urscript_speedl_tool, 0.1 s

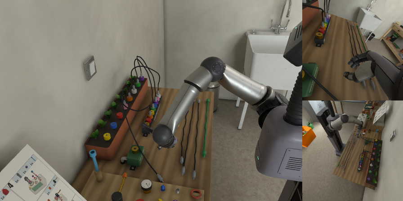R 17 705 701, -34 91 21, 74 12 67, 21, tips 13 22 104, 20 56 105, 5 56 105, -8 34 55. Base. Camera 808, -3 56 83, 100 5 0

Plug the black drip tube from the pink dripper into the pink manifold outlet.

speedl(in_tool([-0.162, -0.121, 0.047, -0.31, -0.47, 0.22]), a=5)
rq_move(187)
set_thumb([0.000, 0.000, 0.000])
set_index([0.000, 0.000, 0.000])
set_middle([0.000, 0.000, 0.000])
set_ring([0.000, 0.000, 0.000])
set_base([0.000, 0.000, 0.00])
